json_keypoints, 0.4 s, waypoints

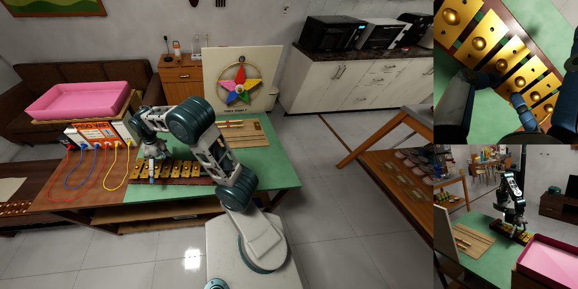R 456 417 95, 0 4 -100, 9 100 4, 29, tips 0 -24 158, 124 0 138, 0 24 157, -124 0 138. Base. Camera 16 158 726, 64 -5 -77, -8 -100 0
{"arm": {"points": [455.6, 413.0, 215.2, 453.4, 392.9, 94.5, 457.8, 441.6, 96.2], "thumb": [0.0, -24.1, 157.7], "index": [123.6, 0.0, 138.2], "middle": [0.0, 23.8, 157.5], "ring": [-123.8, 0.0, 138.4]}, "base": [0.0, 0.0, 0.000]}

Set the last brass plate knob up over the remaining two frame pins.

{"arm": {"points": [518.9, 282.0, 212.6, 518.2, 260.5, 92.0, 521.9, 309.6, 93.3], "thumb": [0.0, -23.6, 157.4], "index": [123.4, 0.0, 138.3], "middle": [0.0, 23.3, 157.0], "ring": [-123.9, 0.0, 138.3]}}
